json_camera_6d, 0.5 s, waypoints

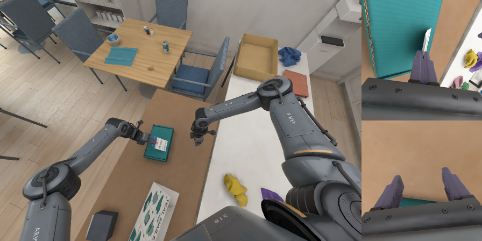R 104 125 830, 0 42 91, 17 90 -41, 75. L -177 142 799, 57 41 71, 80 -9 -59, 0. Base. Camera 938, 0 -42 -91
{"right": {"position": [0.104, 0.125, 0.830], "rotation": [0.986, -0.153, 0.074, 0.169, 0.896, -0.410], "gripper": 0.075}, "left": {"position": [-0.177, 0.142, 0.799], "rotation": [0.176, -0.905, 0.388, 0.804, -0.095, -0.587], "gripper": 0.000}, "base": [0.000, 0.000, 0.000]}

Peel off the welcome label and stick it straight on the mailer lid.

{"right": {"position": [0.104, 0.125, 0.830], "rotation": [0.986, -0.153, 0.074, 0.169, 0.896, -0.410], "gripper": 0.075}, "left": {"position": [-0.198, 0.154, 0.835], "rotation": [0.176, -0.905, 0.388, 0.804, -0.095, -0.587], "gripper": 0.040}, "base": [0.000, 0.000, 0.000]}
